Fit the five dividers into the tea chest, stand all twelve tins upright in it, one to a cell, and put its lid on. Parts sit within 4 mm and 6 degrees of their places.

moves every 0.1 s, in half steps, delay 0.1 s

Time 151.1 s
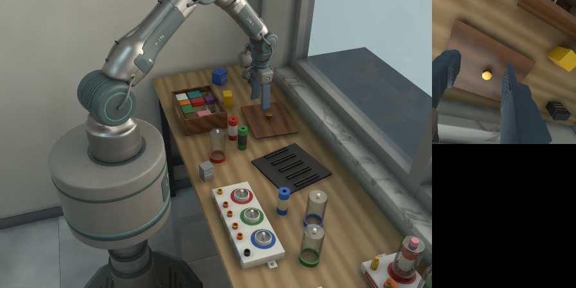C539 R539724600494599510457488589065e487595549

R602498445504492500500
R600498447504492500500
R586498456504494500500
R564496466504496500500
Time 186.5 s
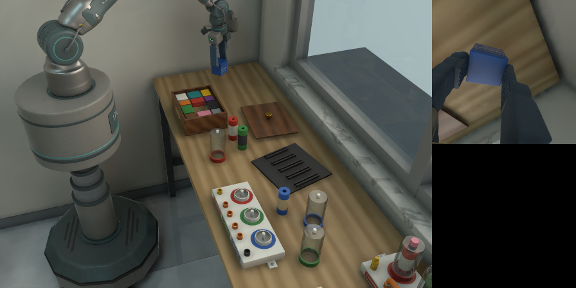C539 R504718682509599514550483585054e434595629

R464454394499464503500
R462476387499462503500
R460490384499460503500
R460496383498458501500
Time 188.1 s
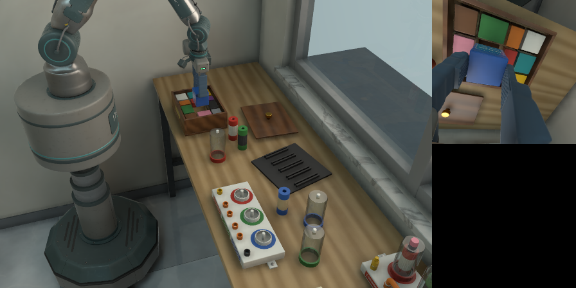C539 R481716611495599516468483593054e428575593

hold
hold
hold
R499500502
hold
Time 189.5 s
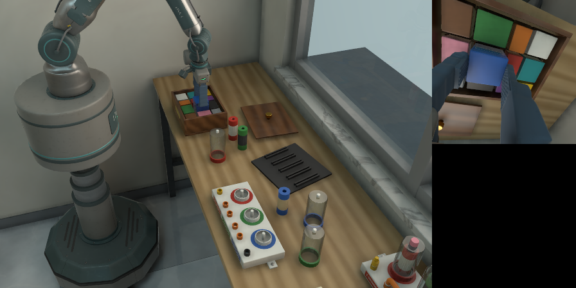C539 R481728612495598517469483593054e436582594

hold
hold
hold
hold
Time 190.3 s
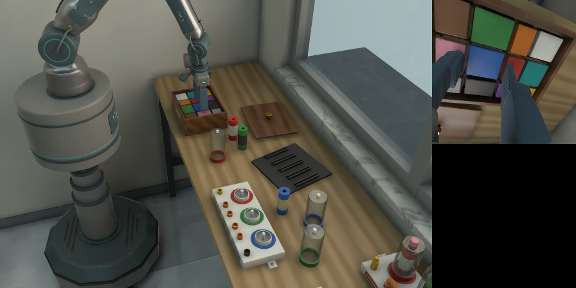C539 R481731612495598517469483593061e438584595

R504472501500496500475
R515450499498488499500
R547454493497466497500
R578482486494446498500
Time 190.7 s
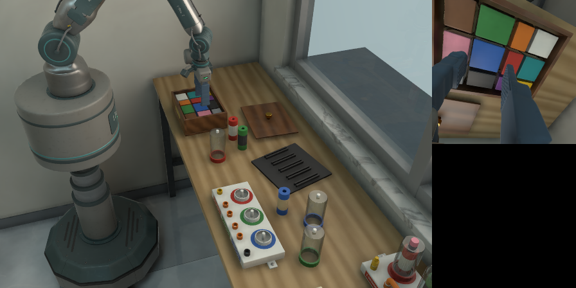C539 R483725612494599516463483591047e436582594

R600498483495434498500
R603500482493432496500
R601498484495432494500
R600498483494432492500
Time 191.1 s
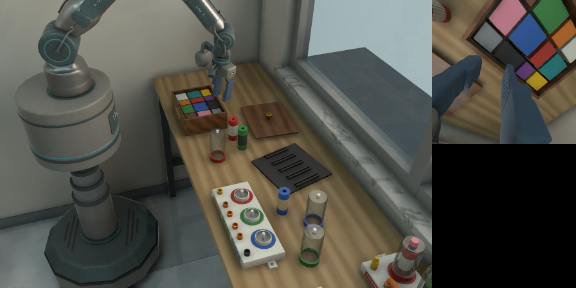C539 R503724609491599508426488566036e443589595

R601498482495432491500
R603498483496434490500
R601498484498434492500
R601500486499432492500
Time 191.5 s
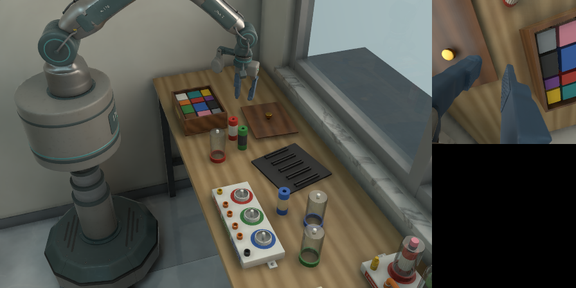C539 R526724605494600501402494520036e453604595

R601504485500432490500
R595514486499438490500
R564532490500458492500
R531546496501480496500
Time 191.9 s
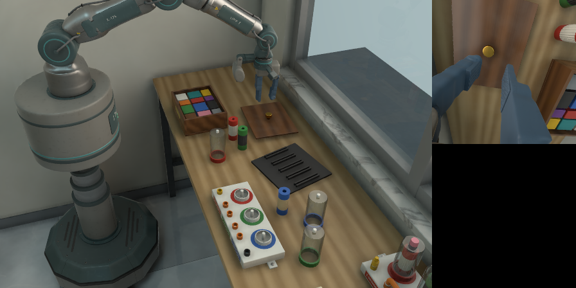C539 R543726602498600500402498481036e459615594

R506534499
R498514500
hold
R498498500500500498500
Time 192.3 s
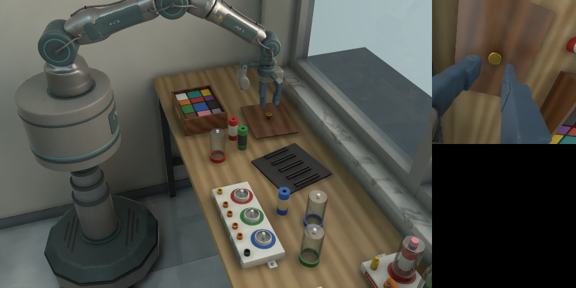C539 R545732602499600500403499476036e462623594

hold
hold
R500518498
R505538495
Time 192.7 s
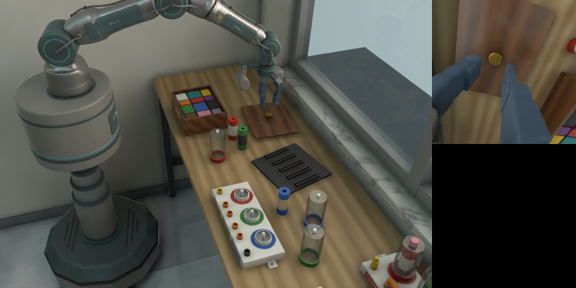C539 R546732602500600500403500476036e462622594

R507554496
R507550498
R502540500
R500528500
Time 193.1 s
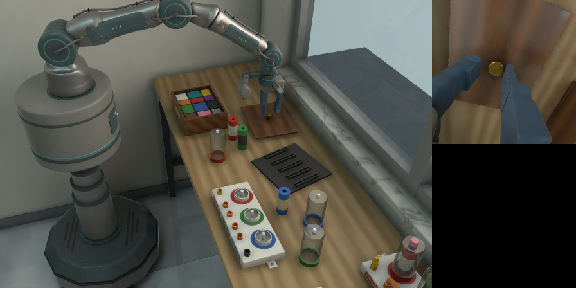C539 R547743601499600500403500476036e464630594

R500514500
R498506500
hold
R498496501500500498464
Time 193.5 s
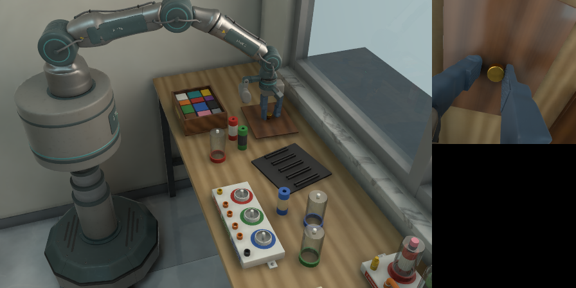C539 R547746601500600500403500476036e465634594

hold
hold
hold
hold
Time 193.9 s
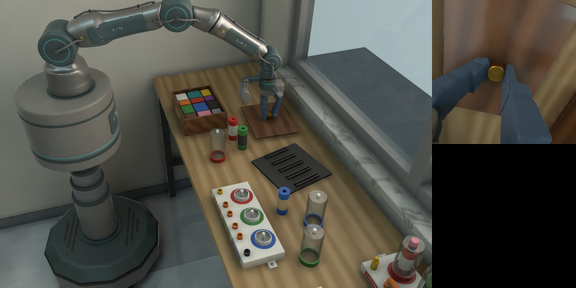C539 R548746601500600500403500476025e465633594

hold
hold
hold
R496496499
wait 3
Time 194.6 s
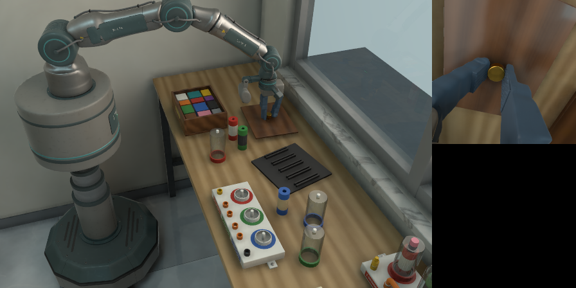C539 R547746601500600500403500476024e465633594

R498466500
R496436501
R487404501
R472394504500498500500
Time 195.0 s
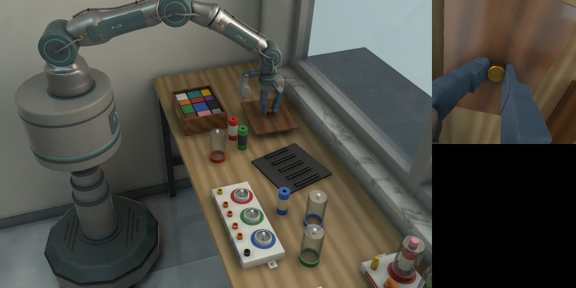C539 R547738601500600500403501476024e464629594

R453396507
R434410511
R413434511500498502500
R402452513500496502500
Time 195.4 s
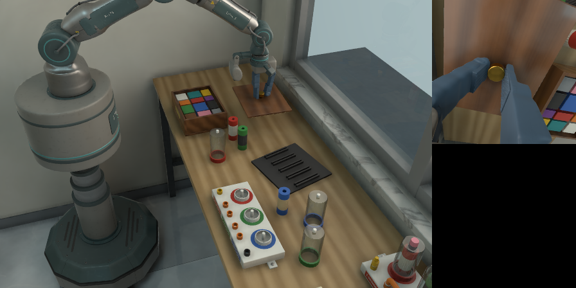C539 R537720603501600500403501475024e456609594

R393474514500494502500
R391486515
R388494515500496500500
R390494515502496501500
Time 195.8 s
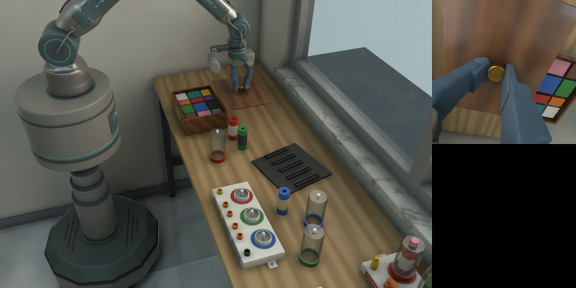C539 R513716606501600500404501472024e442588596

R390494514501496502500
R392496514501496502500
R391500515499496502500
R398508512500496500500
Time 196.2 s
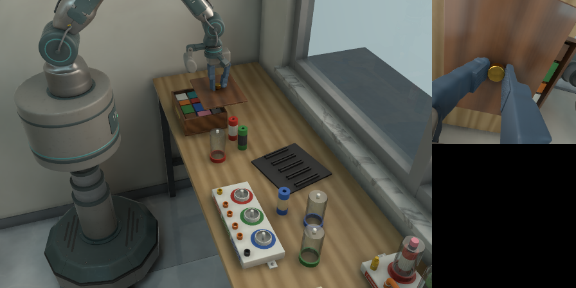C539 R491717609501600500405501469024e431579597

R428524509
R463536505
R489528503
hold
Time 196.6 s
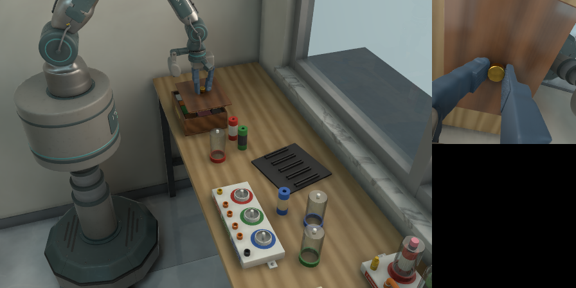C539 R482722611501600500405501468024e430578599

hold
R497494497
hold
R491500497
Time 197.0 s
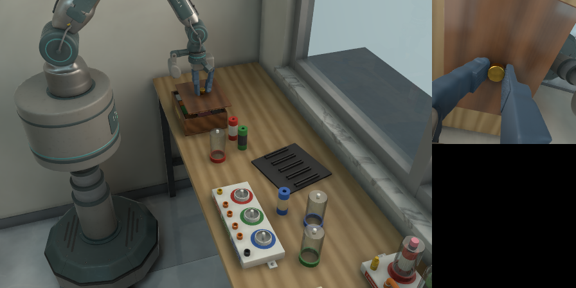C539 R482723611501600500405501468024e431578599

R477504494
R469510492500500500500
R475514492
R487516496
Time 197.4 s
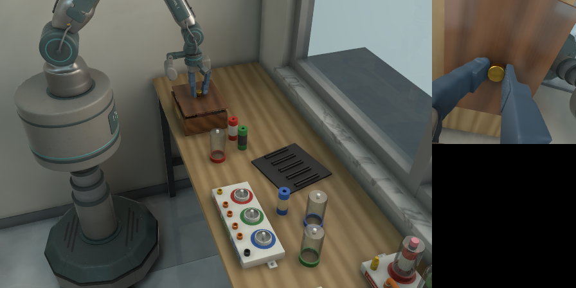C539 R478725610501600500405501468024e430578599

R494516498
R498510499
hold
hold
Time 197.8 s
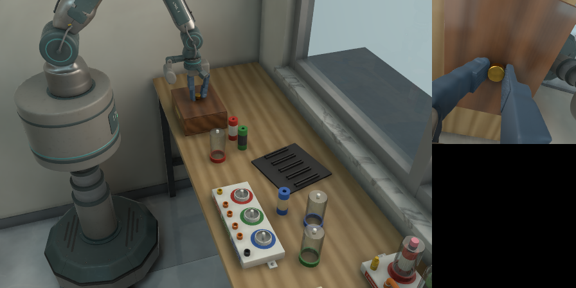C539 R477728609500600500405500468024e433580599

R498500499500500500517
hold
hold
hold
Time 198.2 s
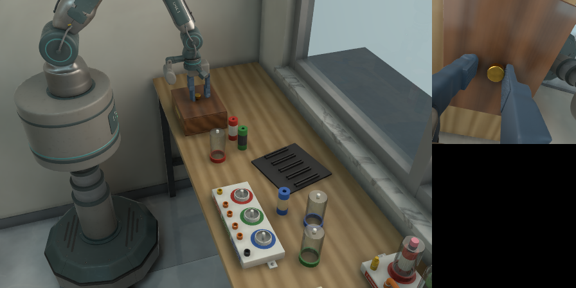C539 R477729609500600500405500468042e433580600

R498492499
R496464499
R494432498
R495400496
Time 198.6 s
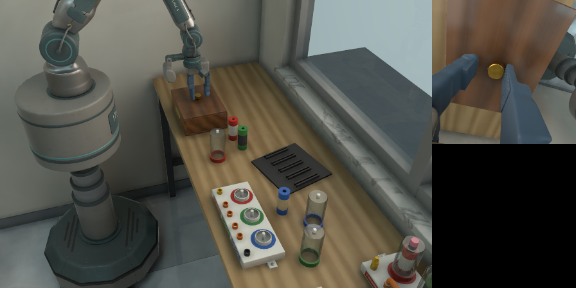C539 R477725609500600500405500468042e431579599

R497388497
R499398497
R500422500
R500458500
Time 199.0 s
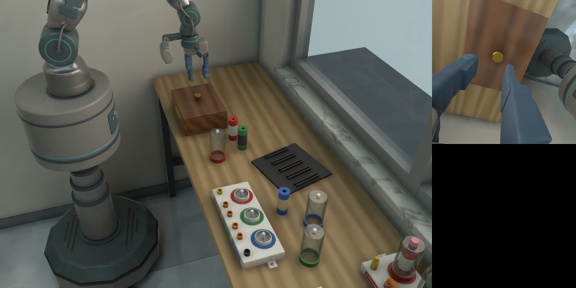C539 R476705609501600500405501468042e417568596

hold
R498498499
hold
hold
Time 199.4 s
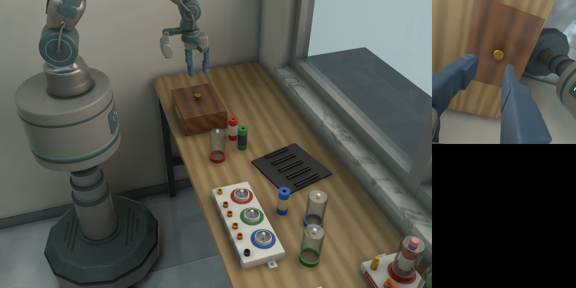C539 R476701609500600500405500468042e414566595

hold
hold
hold
hold
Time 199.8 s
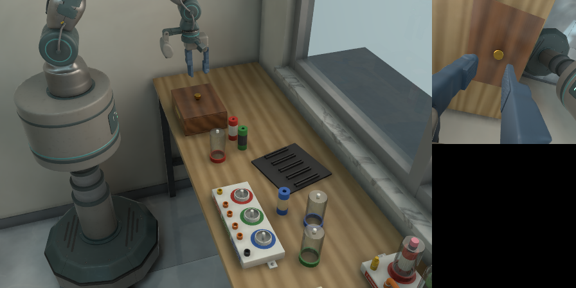C539 R476701609500600500405500468042e414566595

hold
hold
hold
hold
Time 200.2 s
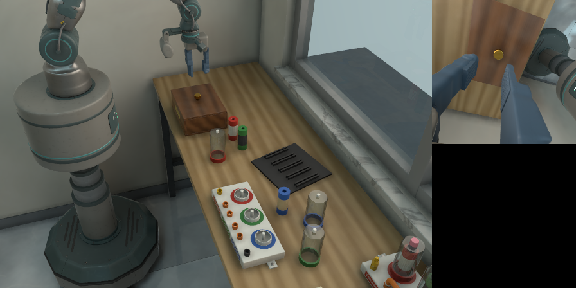C539 R476701609500600500405500468042e414566595

done
